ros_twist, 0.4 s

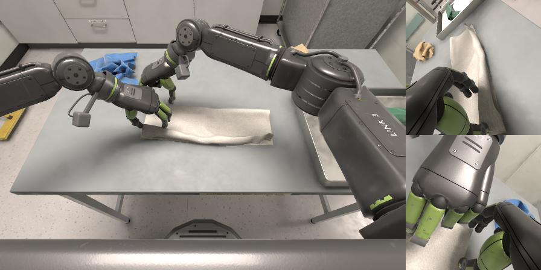R 499 134 874, -6 3 -100, 3 100 3, 52, tips 15 13 124, 24 80 125, 6 80 125, -10 40 66, -21 39 59. L 413 145 871, 7 -3 -100, -10 99 -4, 52, tips 15 -13 125, 24 -80 126, 6 -80 125, -10 -40 66, -22 -39 59. Base. Head 0 58. Camera 92 3 1326, 53 0 -85, 0 -100 0

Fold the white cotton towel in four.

right_twist: {linear: {x: -0.001, y: 0.018, z: -0.005}, angular: {x: 0.01, y: 0.01, z: 0.08}}
right_gripper: {position: 0.052}
right_thumb: {thumb_x: 0.000, thumb_y: 0.000, thumb_z: 0.000}
right_index: {index_x: 0.000, index_y: 0.000, index_z: 0.000}
right_middle: {middle_x: 0.000, middle_y: 0.000, middle_z: 0.000}
right_ring: {ring_x: 0.000, ring_y: 0.000, ring_z: 0.000}
right_little: {little_x: 0.000, little_y: 0.000, little_z: 0.000}
left_twist: {linear: {x: 0.000, y: -0.001, z: -0.001}, angular: {x: 0.02, y: -0.01, z: -0.07}}
left_gripper: {position: 0.052}
left_thumb: {thumb_x: 0.000, thumb_y: 0.000, thumb_z: 0.000}
left_index: {index_x: 0.000, index_y: 0.000, index_z: 0.000}
left_middle: {middle_x: 0.000, middle_y: 0.000, middle_z: 0.000}
left_ring: {ring_x: 0.000, ring_y: 0.000, ring_z: 0.000}
left_little: {little_x: 0.000, little_y: 0.000, little_z: 0.000}
cmd_vel: {linear: {x: 0.000, y: 0.000}, angular: {z: 0.000}}
head: {pan: 0.00, tilt: 0.00}
